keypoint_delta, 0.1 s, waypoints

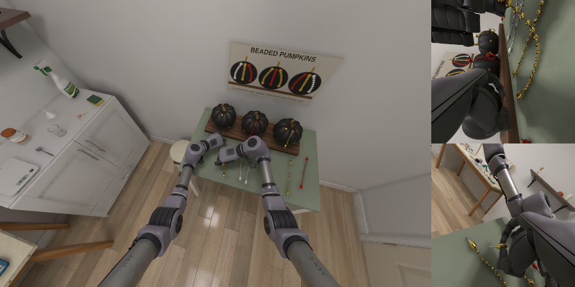R 33 726 296, -24 97 6, -96 -23 -13, 1, tips 14 34 108, 22 56 109, 5 45 63, -12 44 55, -28 41 50. L 8 734 460, 4 64 77, -98 18 -10, 11, tips 15 -28 108, 23 -65 109, 5 -43 74, -11 -40 66, -27 -38 59. Base. Head 0 60. Camera 1592, 0 87 50, 100 0 0

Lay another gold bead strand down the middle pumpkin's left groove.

R507502489481492527491494525t502507497i499494497m500500501r500500500l500499501 L502500496498507495507506495t500500500i499499501m500500500r500500500l500500500 B500500500 E498501
